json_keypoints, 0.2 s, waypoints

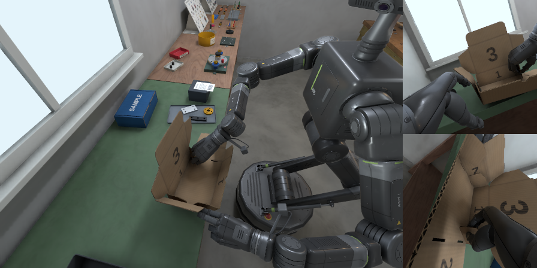R 527 189 835, 43 -25 -87, 53 85 2, 0, tips 13 43 120, 19 55 124, 6 53 122, -10 43 56, -22 41 51. L 438 432 876, 51 -40 -77, -82 4 -57, 87, tips 15 5 124, 19 -95 126, 6 -99 125, -10 -40 66, -22 -39 60. Base. Camera 457 626 1489, 8 -66 -74, -99 -12 0
{"right": {"points": [475.0, 218.3, 938.9, 521.4, 180.3, 834.5, 532.0, 197.2, 835.0], "thumb": [12.6, 42.8, 120.2], "index": [18.9, 54.9, 123.7], "middle": [5.6, 53.1, 122.4], "ring": [-9.9, 43.1, 55.9], "little": [-21.6, 41.5, 51.0]}, "left": {"points": [377.0, 480.0, 967.7, 393.5, 434.6, 845.5, 481.9, 430.3, 906.1], "thumb": [14.8, 5.1, 124.2], "index": [19.1, -95.5, 126.1], "middle": [6.0, -98.9, 125.3], "ring": [-10.0, -40.3, 65.7], "little": [-21.6, -39.3, 59.6]}, "base": [0.0, 0.0, 0.000]}

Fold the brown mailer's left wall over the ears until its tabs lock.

{"right": {"points": [473.3, 216.3, 922.0, 517.4, 177.9, 816.8, 527.9, 194.9, 816.8], "thumb": [19.9, 73.3, 103.2], "index": [20.0, 37.8, 115.5], "middle": [4.7, 37.9, 113.7], "ring": [-10.1, 43.3, 55.7], "little": [-21.2, 41.5, 51.0]}, "left": {"points": [376.4, 463.4, 976.2, 388.3, 418.4, 852.6, 481.2, 415.5, 911.6], "thumb": [14.8, 5.2, 124.2], "index": [24.7, -103.5, 124.0], "middle": [5.9, -98.5, 125.9], "ring": [-10.0, -40.4, 64.8], "little": [-21.4, -39.4, 59.6]}, "base": [0.0, 0.0, 0.001]}
